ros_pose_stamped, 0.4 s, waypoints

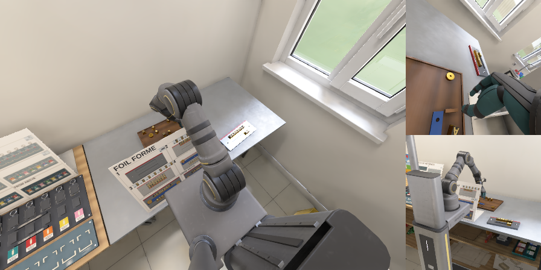R 453 -71 93, 0 0 -100, -64 -77 0, 13, tips 12 21 105, 13 57 105, 5 37 62. Base. Head -34 58. Camera -3 119 766, 44 -30 -84, -57 -82 0
pose: {position: {x: 0.4526, y: -0.0715, z: 0.0930}, orientation: {x: 0.940, y: -0.340, z: -0.001, w: 0.001}}
gripper: {position: 0.0132}
thumb: {thumb_x: 0.0122, thumb_y: 0.0212, thumb_z: 0.1049}
index: {index_x: 0.0131, index_y: 0.0571, index_z: 0.1050}
middle: {middle_x: 0.0053, middle_y: 0.0368, middle_z: 0.0622}
base: {forward: 0.0000, left: 0.0000, turn_left: 0.000}
head: {pan: -0.602, tilt: 1.005}

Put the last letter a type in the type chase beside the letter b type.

pose: {position: {x: 0.4492, y: -0.0190, z: 0.0621}, orientation: {x: 0.982, y: -0.189, z: -0.001, w: 0.002}}
gripper: {position: 0.0138}
thumb: {thumb_x: 0.0123, thumb_y: 0.0217, thumb_z: 0.1049}
index: {index_x: 0.0130, index_y: 0.0570, index_z: 0.1050}
middle: {middle_x: 0.0053, middle_y: 0.0370, middle_z: 0.0619}
